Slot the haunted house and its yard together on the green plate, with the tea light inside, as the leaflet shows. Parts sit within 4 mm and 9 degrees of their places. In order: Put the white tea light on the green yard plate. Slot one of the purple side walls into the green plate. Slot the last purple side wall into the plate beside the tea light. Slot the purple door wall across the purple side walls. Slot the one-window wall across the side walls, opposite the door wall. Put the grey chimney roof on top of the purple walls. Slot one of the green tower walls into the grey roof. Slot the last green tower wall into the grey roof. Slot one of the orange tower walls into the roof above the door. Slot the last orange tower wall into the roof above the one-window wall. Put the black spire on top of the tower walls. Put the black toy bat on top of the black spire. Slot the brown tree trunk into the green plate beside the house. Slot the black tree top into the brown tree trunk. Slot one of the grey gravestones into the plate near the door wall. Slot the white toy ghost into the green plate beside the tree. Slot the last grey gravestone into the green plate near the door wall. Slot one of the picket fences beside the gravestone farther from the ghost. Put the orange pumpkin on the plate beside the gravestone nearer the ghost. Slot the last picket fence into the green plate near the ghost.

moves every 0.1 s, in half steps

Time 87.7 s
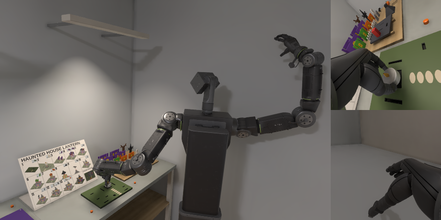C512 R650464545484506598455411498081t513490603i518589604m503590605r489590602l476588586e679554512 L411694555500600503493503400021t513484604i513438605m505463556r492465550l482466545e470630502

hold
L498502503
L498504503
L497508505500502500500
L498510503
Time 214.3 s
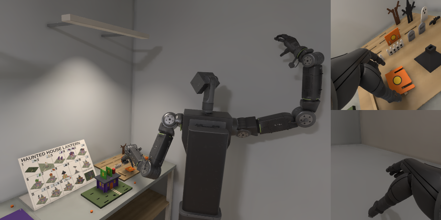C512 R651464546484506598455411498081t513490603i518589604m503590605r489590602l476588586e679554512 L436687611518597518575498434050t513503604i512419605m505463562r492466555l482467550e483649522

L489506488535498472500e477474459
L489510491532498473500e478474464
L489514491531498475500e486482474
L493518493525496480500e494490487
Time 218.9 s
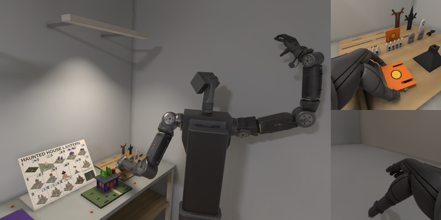C512 R650464546484506598455411498081t513490603i518589604m503590605r489590602l476588586e679554512 L434697609540581543573500432041t512498604i513425605m505463557r492466551l482467546e478645517

L500488500
L500488500
hold
L499496502
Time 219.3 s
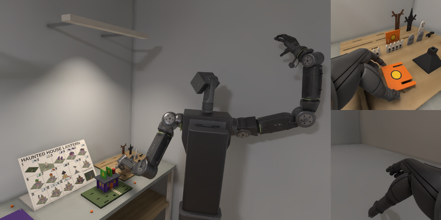C512 R650464546484506598455411498081t513490603i518589604m503590605r489590602l476588586e679554512 L434695609540581543573500432041t512498604i513425605m505463556r492465550l482467545e478644517

hold
hold
hold
L499480497499502502500
L497458493497506505500
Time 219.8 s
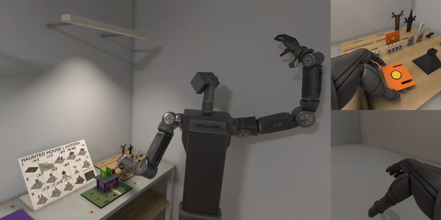C512 R650464546484506598455411498081t513490603i518589604m503590605r489590602l476588586e679554512 L434694609540581543573500432041t512498604i513425605m505463556r492465550l482467545e477644516

L492438483491514511500
L489426474485522516500
L485426464480528520500
L486430460479532525500
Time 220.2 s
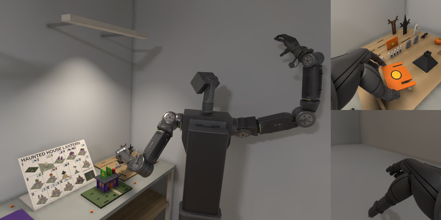C512 R650464546484506598455411498081t513490603i518589604m503590605r489590602l476588586e679554512 L432682604536588530564501423041t512498604i513425605m505463556r492465550l482467545e472638511

L487438458481532526500
L487444458481534526500
L487450458481534529500
L487454458483534530500e483464475
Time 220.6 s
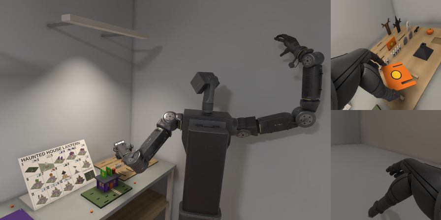C512 R650464545484506598455411498081t513490603i518589604m503590605r489590602l476588586e679554512 L430672596525596514548501412041t512498604i513425605m505463556r492465550l482467545e465628505

L487458458485532531500e500480478
L487460458486532529500e511492483
L488462456488532530500e518498483
L488464456489532531500e523502484
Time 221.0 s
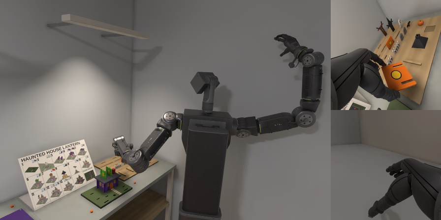C512 R650464545484506598455411498081t513490603i518589604m503590605r489590602l476588586e679554512 L427666588509600504530501405041t512498604i513425605m505463556r492465550l482467545e466626502

L489466455491534532500e525504483
L487470454493534533500e530506484
L487472454494532532500e533506483
L487472454495532533500e530498476
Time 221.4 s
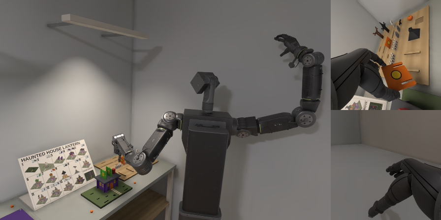C512 R650464545484506598455411498081t513490603i518589604m503590605r489590602l476588586e679554512 L425661581492600500513501401041t512498604i513425605m505463556r492465550l482467545e471627499

L487472454497532534500e529488471
L487474454499532535500e533492471
L487476454500532533500e540502478
L487478454503532533500e543502478
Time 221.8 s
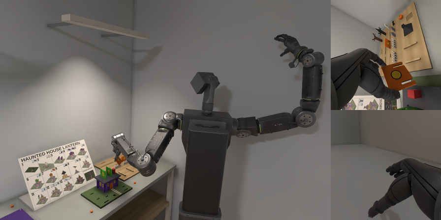C512 R650464545484506598455411498081t513490603i518589604m503590605r489590602l476588586e679554511 L421656572470595503492501400041t512498604i513425605m505463556r492465550l482467545e477626494

L487478454504534534500e543496478
L487480454504534534500e545502482
L486482452507532533500e549514491
L487484451508532532500e547514494
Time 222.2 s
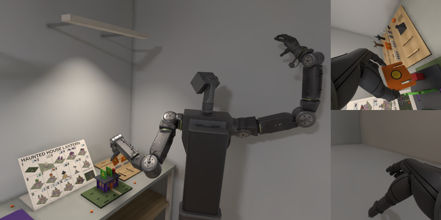C512 R651464545484506598455411498081t513490603i518589604m503590605r489590602l476588586e679554512 L419652564454588514473501404041t512498604i513425605m505463556r492465550l482467545e485626491

L487486451510532533500
L486490452513534532500
L486494452514534530500
L484496451515532529500
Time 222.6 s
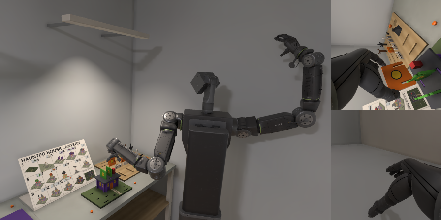C512 R651464545484506598455411498081t513490603i518589604m503590605r489590602l476588586e679554512 L417650557444578528457502410041t512498604i513425605m505463556r492465550l482467545e491628490

L486502455515530529500e518500495
L487508461514526526500e514502497
L490518472511520519500
L492526483507512512500
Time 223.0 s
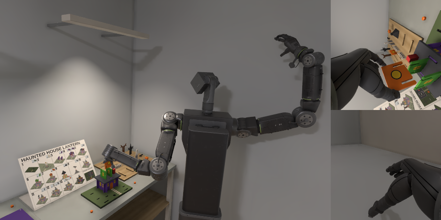C512 R651464545484506598455411498081t513490603i518589604m503590605r489590602l476588586e679554511 L414651550439565545442501419041t512498604i513425605m505463556r492465550l482467545e494628490

L495522492
hold
L499506502500502500500
hold
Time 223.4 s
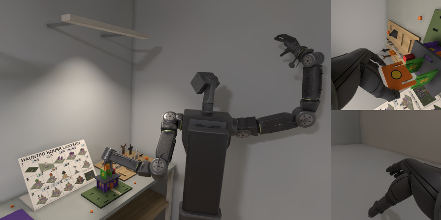C512 R651464545484506598455411498081t513490603i518589604m503590605r489590602l476588586e679554511 L414653549439564546440501420041t512498604i513425605m505463556r492465550l482467545e495630490

hold
hold
L499502504502500504500
L499504504505500508500
L499506504505500508500
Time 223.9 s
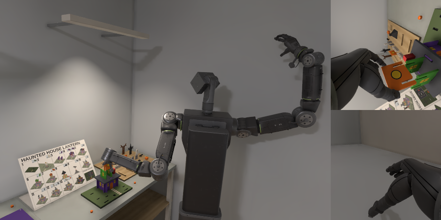C512 R650464545484506598455411498081t513490603i518589604m503590605r489590602l476588586e679554511 L414653550438563547440501420041t512498604i513425605m505463556r492465550l482467545e495630491

L499508504503500507500
L499508504e506502502
L499508504e503494495
L499514502e501490491
